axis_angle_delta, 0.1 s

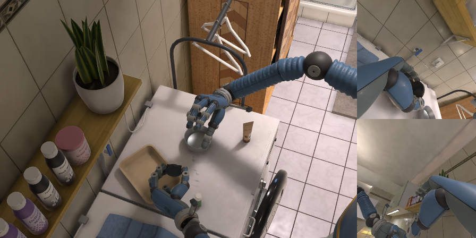R 795 27 335, 1 98 -20, 16 20 97, 149, tips 26 -12 198, 42 160 200, 11 164 200, -18 65 107. L 860 155 196, 25 -94 -25, -94 -30 16, 60, tips 27 -30 198, 42 -116 200, 11 -117 199, -19 -68 90. Camera 383 833 1728, 31 -49 -82, -89 -45 -7

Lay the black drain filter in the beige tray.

right position: 0.0 0.0 0.0; rotation: 0.20 -0.89 0.41 0.1; gripper: 15.2; thumb: 0.0 -0.2 0.0; index: 0.0 0.3 -0.1; middle: 0.0 0.0 0.0; ring: 0.0 0.0 -0.1
left position: 3.1 -0.2 -2.3; rotation: 0.99 0.08 -0.07 12.5; gripper: 4.5; thumb: 0.1 -1.4 -0.2; index: -0.1 0.6 -0.1; middle: 0.0 0.7 -0.2; ring: 0.0 0.1 0.1
